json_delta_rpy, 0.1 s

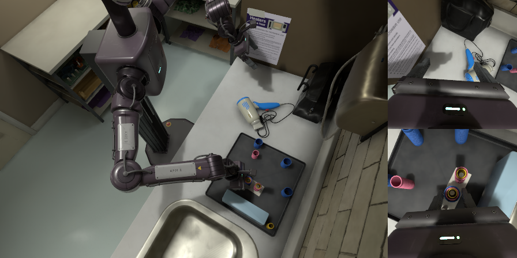R 528 -438 943, 50 0 -87, 0 -100 0, 45. L 553 88 1151, 64 -4 -77, -6 -100 0, 110. Base. Camera 428 -661 1907, -15 44 -89, 99 8 -12

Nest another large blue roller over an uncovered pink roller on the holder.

{"right": {"position": {"x": 0.0, "y": -0.5, "z": 9.8}}}
